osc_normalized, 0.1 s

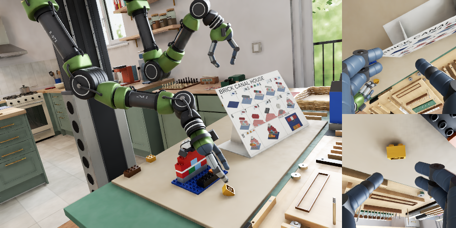R 607 -20 84, 33 25 -91, -59 80 0, 44, tips 0 -31 146, 12 30 146, -12 30 147. L 439 320 376, 0 0 -100, 69 72 0, 46, tips 0 32 146, 12 -30 146, -12 -31 147. Base. Camera 1008 -573 467, -70 67 -25, 71 68 -17

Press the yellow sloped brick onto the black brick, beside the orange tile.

[0.004, -0.001, -0.077, 0.000, 0.000, 0.000, 0.29, 0.000, 0.000, 0.000, 0.000, 0.000, 0.000, 0.000, 0.000, 0.000, 0.000, 0.000, 0.000, 0.000, 0.000, 0.000, 0.28, 0.000, 0.000, 0.000, 0.000, 0.000, 0.000, 0.000, 0.000, 0.000, 0.000, 0.000, 0.000]
